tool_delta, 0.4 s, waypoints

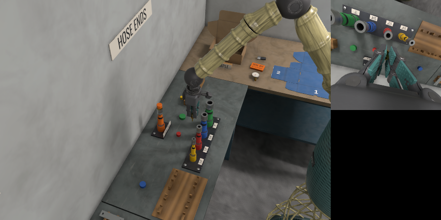R 90 1115 1047, 0 100 0, -39 0 -92, 9. Base. Camera 1388, -3 72 69, 100 4 0

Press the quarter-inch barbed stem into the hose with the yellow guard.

R527581498499500500491 B500500500
